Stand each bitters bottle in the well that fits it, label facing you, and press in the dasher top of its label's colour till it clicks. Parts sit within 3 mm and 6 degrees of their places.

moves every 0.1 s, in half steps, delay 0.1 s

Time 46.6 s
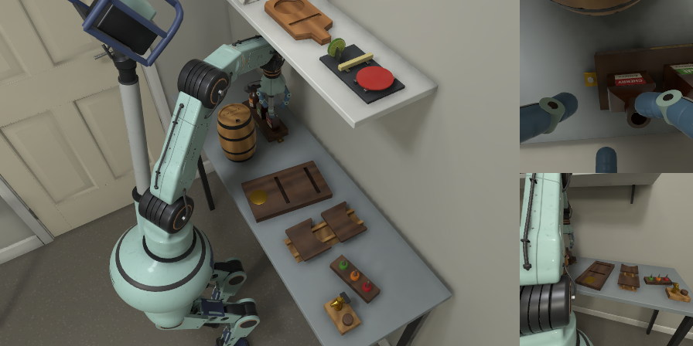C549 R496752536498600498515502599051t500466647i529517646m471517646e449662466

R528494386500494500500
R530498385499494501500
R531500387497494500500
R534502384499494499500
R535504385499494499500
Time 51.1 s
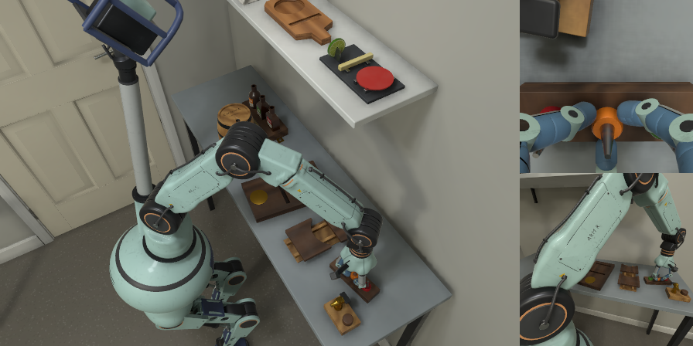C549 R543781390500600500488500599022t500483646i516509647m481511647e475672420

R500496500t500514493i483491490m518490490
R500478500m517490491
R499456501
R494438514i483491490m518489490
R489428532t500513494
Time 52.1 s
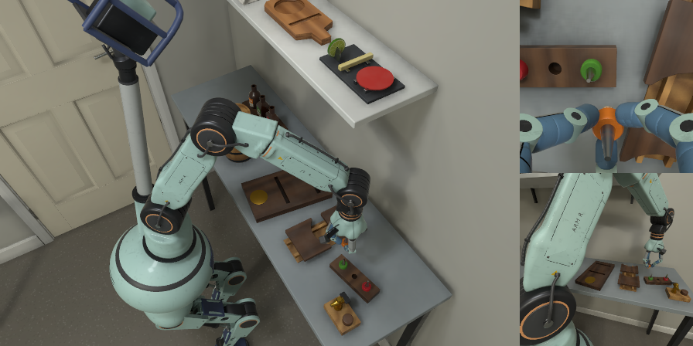C549 R535760412500600499488501599018t500485645i515508645m483510646e457659432

R459490612
R460490613
R462490609
R459490612
R459490612
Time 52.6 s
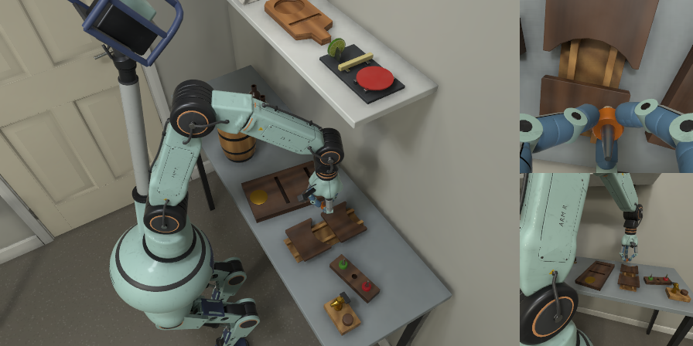C549 R525757442500600499488501599018t500485645i515508645m483510646e446654439

R460490610
R460490613
R462490612
R460490613
R459490614
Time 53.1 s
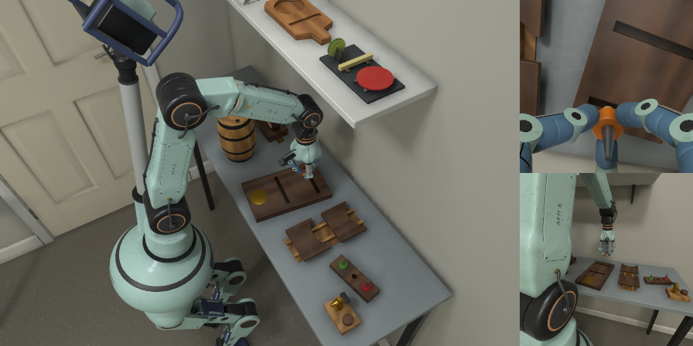C549 R514754473501600499488501599018t500485645i515508645m483510646e441653444

R460492610
R460492613
R460490613i478489487
R460490613
R462492612
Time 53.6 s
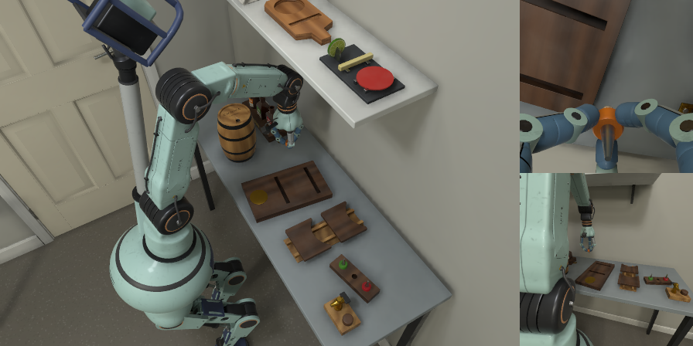C549 R503751504501600499488501599018t500485645i515508646m483510646e443655451

R460492613
R460492613
R459492614
R460492613
R462492612
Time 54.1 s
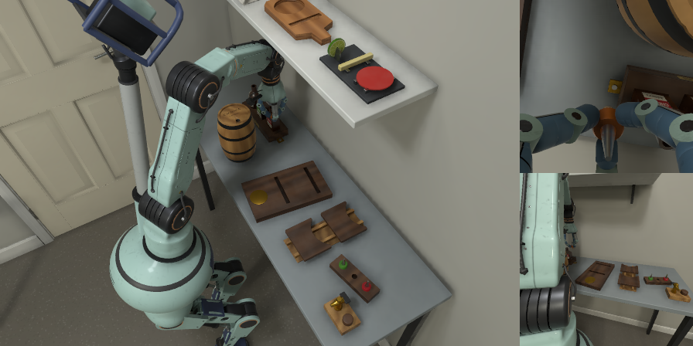C549 R492749535501600499488501599018t500485645i515508646m483510646e447661467

R462494612501500501500
R462494615
R462496612
R463496605
R467496596
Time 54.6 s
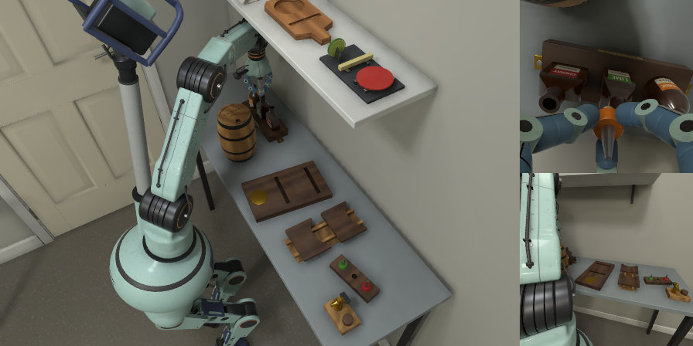C549 R482747566500600499488501599018t500485645i515508646m483510646e447674489

R474498575
R482500552
R492500524
hold
hold
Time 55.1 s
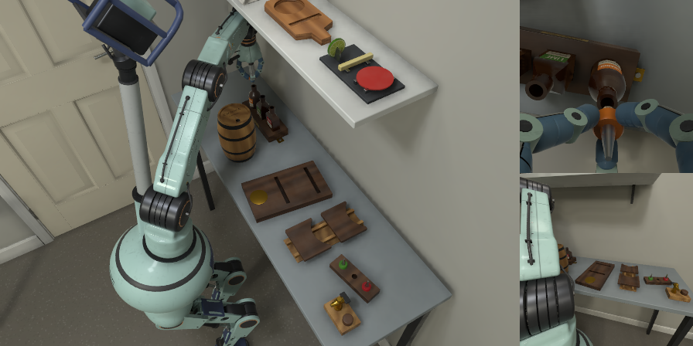C549 R477747580500600499488501599018t500485645i515508646m483510646e446684499

hold
hold
R503504500
R503510500
R503512500
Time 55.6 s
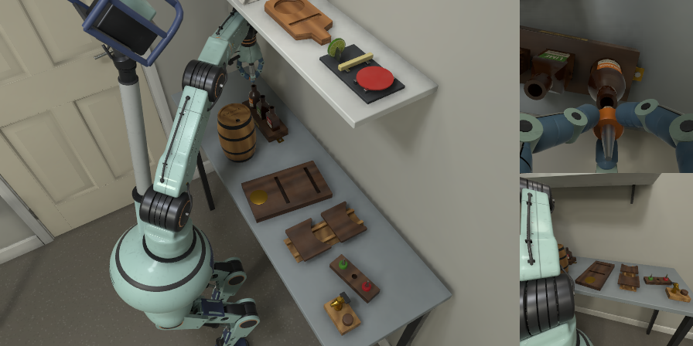C549 R477748580500600500488500599018t500485645i515508646m483510646e446684499

R504510502t501517490i478490487m523487486
R503510500
R501510499
R500510500
R500510500
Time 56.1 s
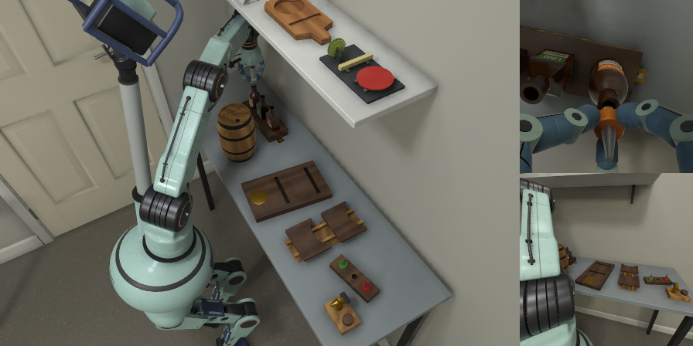C549 R478751580500600500488500599018t500486645i515509646m483511646e446684499

R500510500
R500510500
R500512500
R500512500
R500510500
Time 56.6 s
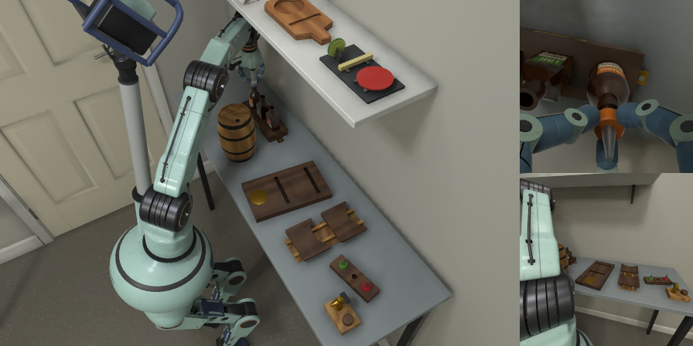C549 R478754580500600500488500599018t500486645i515509646m483511646e447684499

R500510500
R500512500
R500512500
R500512500
R501516501
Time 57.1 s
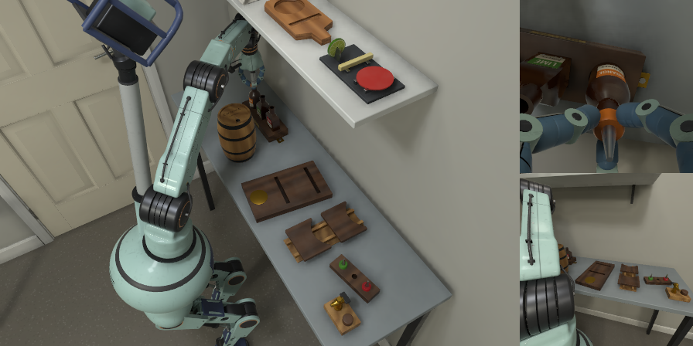C549 R478755580501600500488500599018t500486645i515509646m483511646e447684499

R501500501
hold
hold
hold
hold
hold
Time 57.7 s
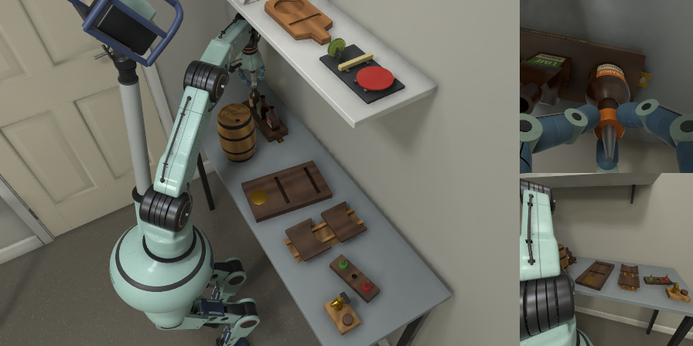C549 R478755580500600500488500599018t500486645i515509646m483511646e447684499

R500498500
R500496500t501516492m524487486
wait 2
R500500500t501513494i483492491m519490490
R500502500t500504498i494497497m507496497
Rt500499500i501500500m499500500
R500498500t500497500i502502500m497501500
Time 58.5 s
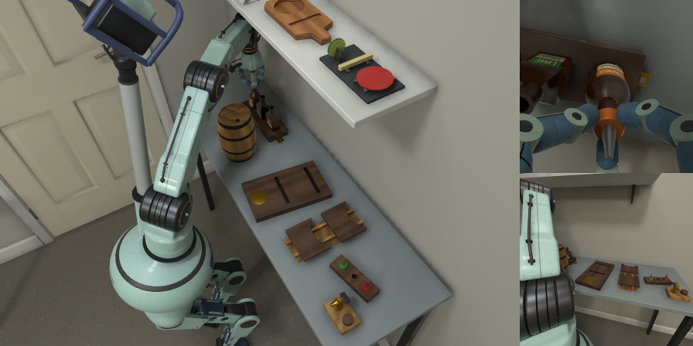C549 R478755580500600500488500599020t500485646i516509646m483511646e447684499

R500480500t500495500i504503500m496502500
R503462497t500483500i513508500m487507500
R506458483m490506500
R513468464i508504500m494503500
R524484432500502500500
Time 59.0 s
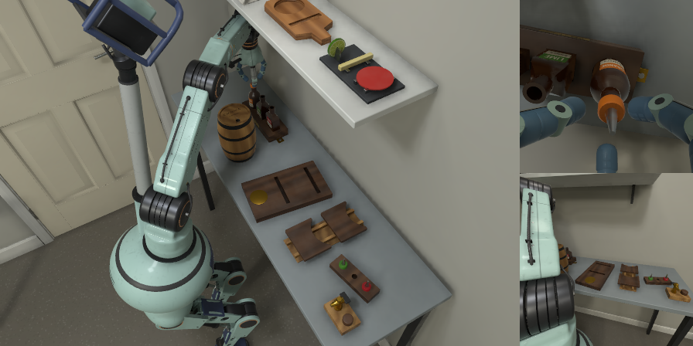C549 R479748578500600500488500599048t500468646i527516646m472517646e447680496

R533496406500504500500
R538504391500504500500
R537508390499504501500
R540510387499504501500
R541510386500504500500
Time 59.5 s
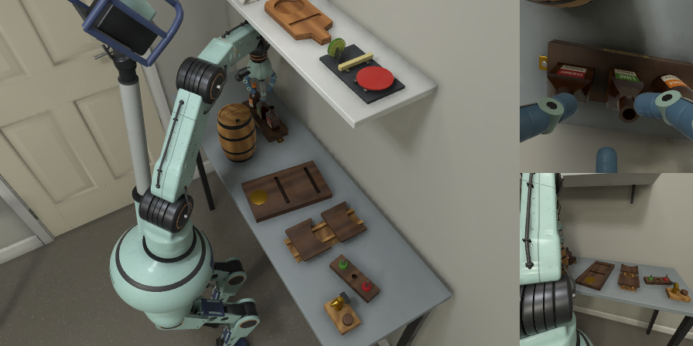C549 R488748551500600500491500600051t500466646i529516646m471517646e448664473

R538510388499504499500
R538512388497504500500
R540512387497504500500
R540512390499504499500
R537512390
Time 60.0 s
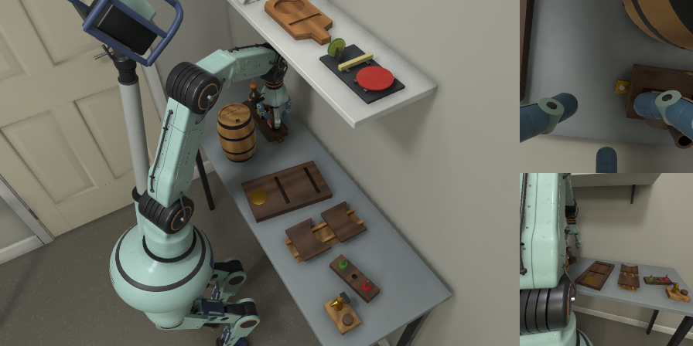C549 R499751519500600501495499600051t500466646i529516646m471517646e445656456

R537510390499502501500
R537512390497504500500
R537512390
R537512390499502499500
R537514390
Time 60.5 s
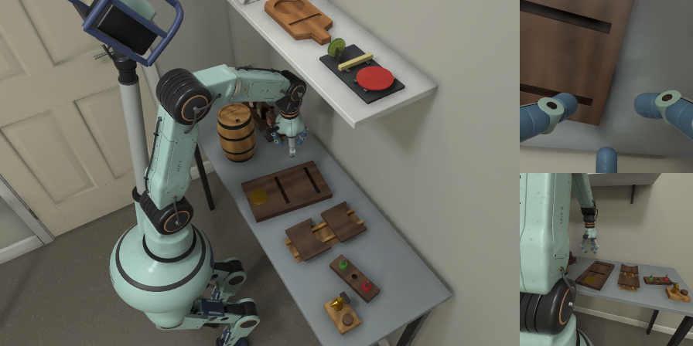C549 R508754488500600501497499600051t500466646i529516646m471517646e442653445

R537514387497502500500
R538514385497502500500
R537514387497502500500
R535514388
R535516388499502499500
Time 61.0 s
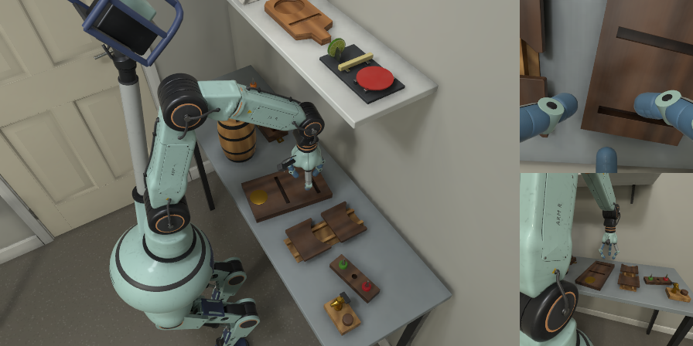C549 R518758457500600501499499600051t500466646i529516646m471517646e444653440

R538516388
R538518388
R538520388497502500500
R538522388
R538524391
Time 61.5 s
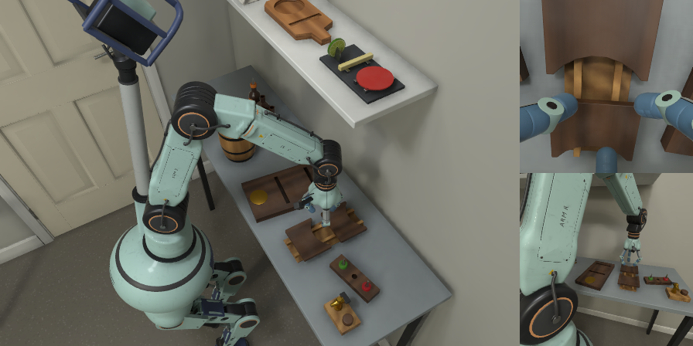C549 R527763426499600501500499600051t500466646i529516646m471517646e454657434

R538524394
R536526401
R530522426
R520514451
R511508476
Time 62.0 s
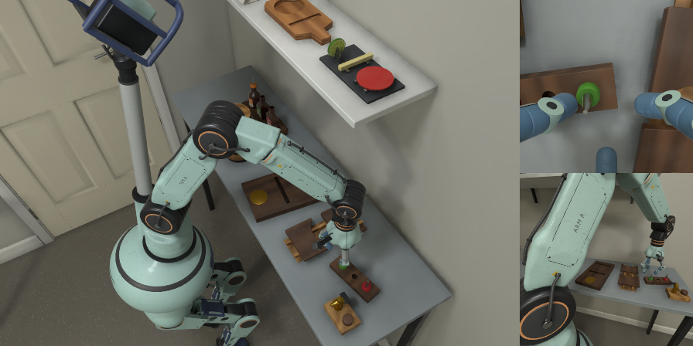C549 R535769401499600501500499600051t500466646i529516646m471517646e465664426

hold
hold
hold
R500500500
R500502500t500503500i496498500m504498500
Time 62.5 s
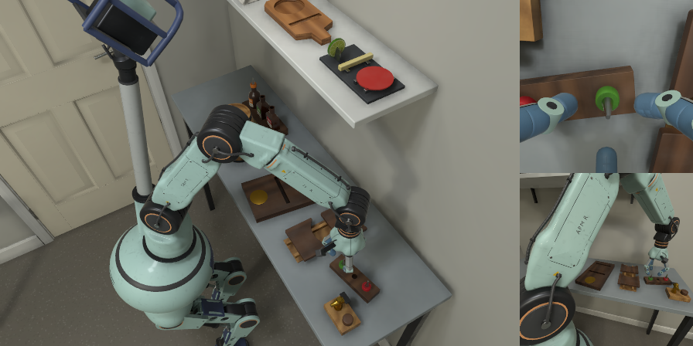C549 R536770399500600500500500600051t500466646i529516646m471517646e465664425

R501512501
R501524501t500503500m504498500
R501536501t500503500i496498500m504498500
R500542503t500503501m503498501
R500536503t500503501i496498501m503498501
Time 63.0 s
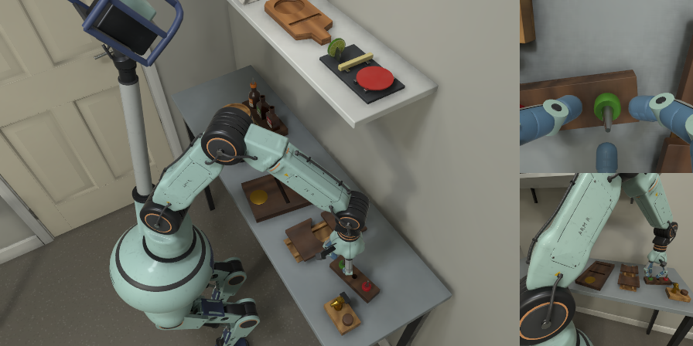C549 R536777399499600500500500600039t500471646i523514646m477514647e468666425

R500524500499500499500t500504500i496498500m504497500
Rt500505500i496498500m505497500
R500504500t500505500i495497500m505497500
Rt500505500m505497500
Rt500505500i496497500m505497500
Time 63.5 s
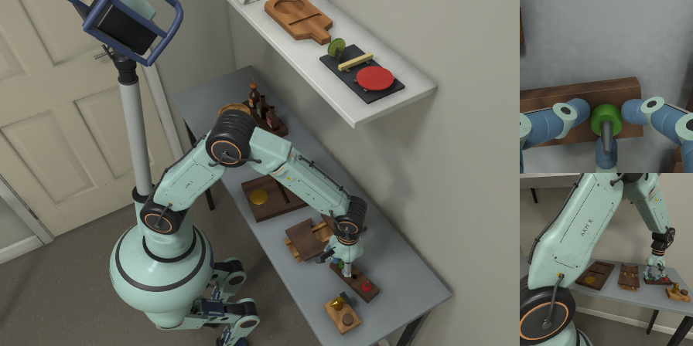C549 R536780399500600500500500600025t500478647i518510647m483510647e469667424

Rt500505500i495497500m505497500
Rt500505500i499500499m501499499
Rt500506497i491495495m510494494
Rt500513493i482490489m519489488
Rt500518490i475485484m526485483
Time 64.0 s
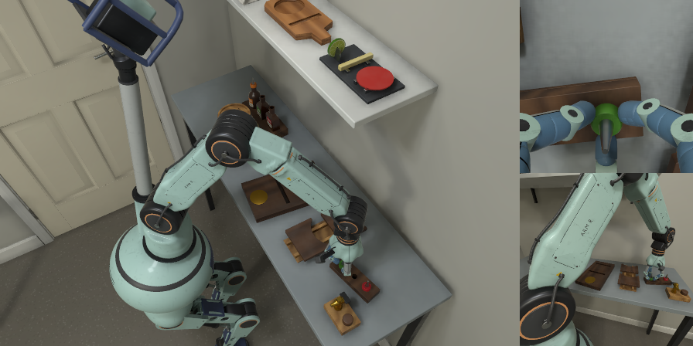C549 R536780399500600500500500600020t500482646i516509646m485508646e469667424

Rm524486484
hold
Ri477487485m523487485
R500496500
R500478500
R499456501
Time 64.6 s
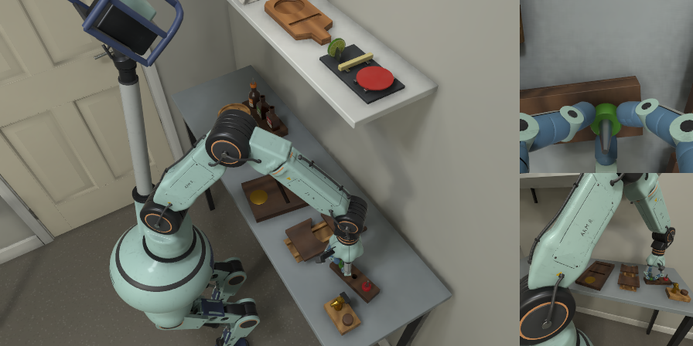C549 R536777399500600500500500600018t500482646i515509646m486508646e468667425

R495436513
R490428531
R481436559
R473452585
R468468601
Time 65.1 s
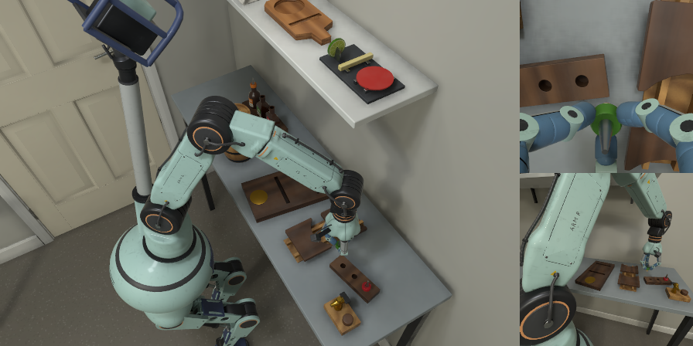C549 R533762412501600499500501600018t500482646i515509646m486508646e457659431

R465480609
R463486613
R463486610
R463486613
R465488609
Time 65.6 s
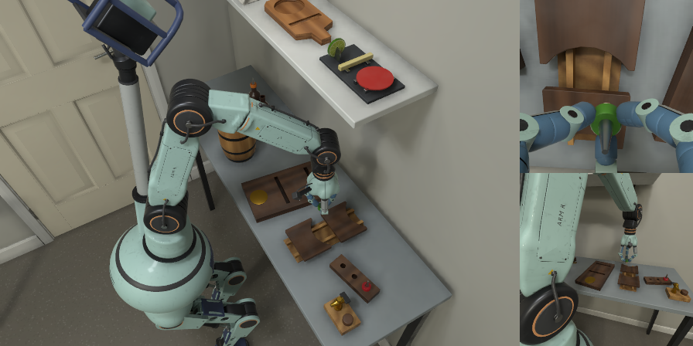C549 R522757445501600499500501600018t500482646i515509646m486508646e445654439

R463488610
R466488611
R465488615
R463488613
R465488609
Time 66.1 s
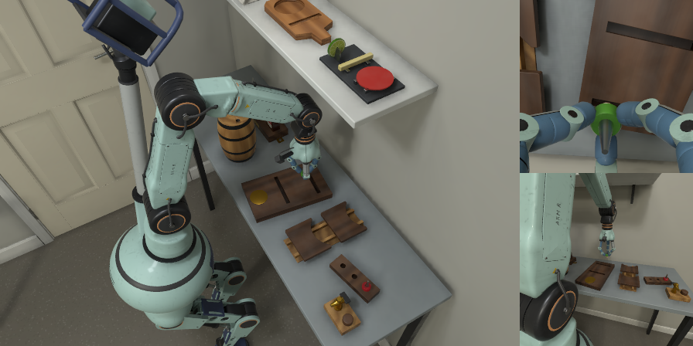C549 R513753473501600498501502600018t500482646i515509646m486508646e441652443

R466488611503500503500
R466488613
R465490612
R465490612
R465490615
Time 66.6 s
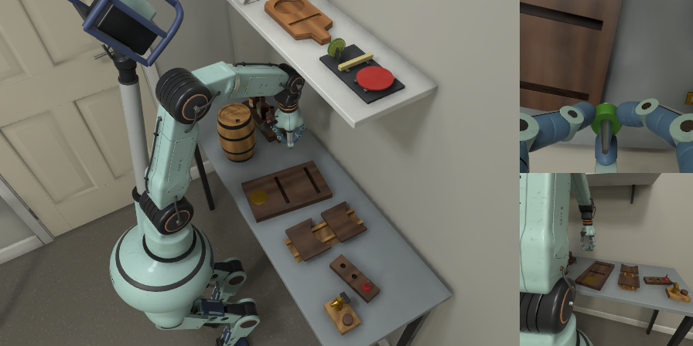C549 R504750503500600499501501600018t500482646i515509646m486508646e443655450

R466490613t500518490m523488486
R466490611
R466492613
R465492615
R465494615
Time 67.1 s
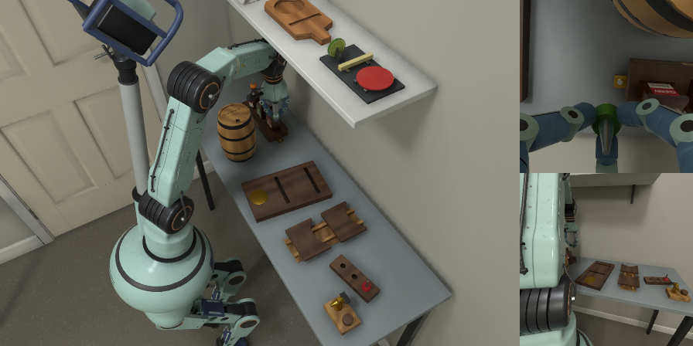C549 R494747538500600499501501600018t500483646i515509646m486508646e447661466

R466494611
R468496606
R471498595
R477500576
R484500550
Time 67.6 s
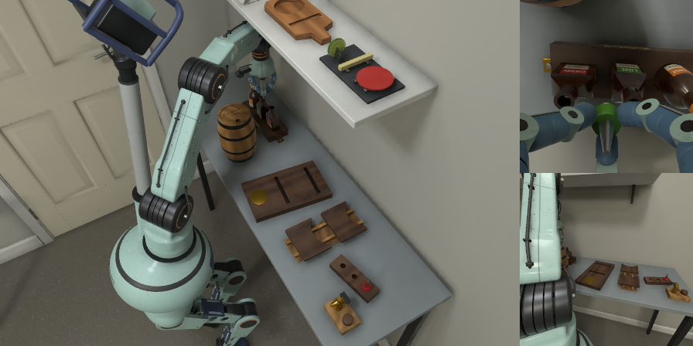C549 R486746561500600499501501600018t500483646i515509646m486509646e449671484

R493500525
hold
hold
hold
hold
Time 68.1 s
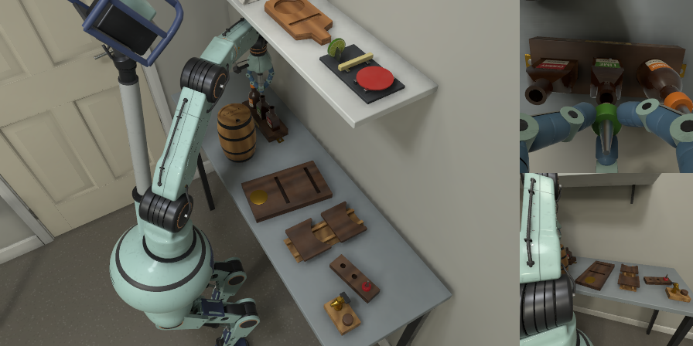C549 R486746565500600500501500600018t500483646i515509646m486509646e449673486

R500504500
R500508500
R501510499
R503510500
R503512500
R500512500
